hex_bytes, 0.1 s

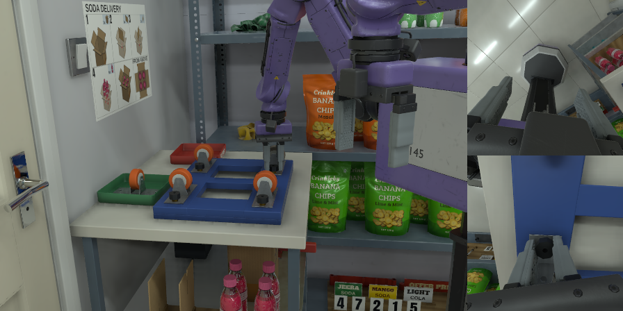R 97 391 1223, 0 100 0, -100 0 -5, 25. L 186 182 634, 0 100 0, -48 0 88, 94. Base. Camera 447, -1 28 96, 100 3 0

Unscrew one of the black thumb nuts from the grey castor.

8008008007FF7FF578FFE800800800800800800000800800800
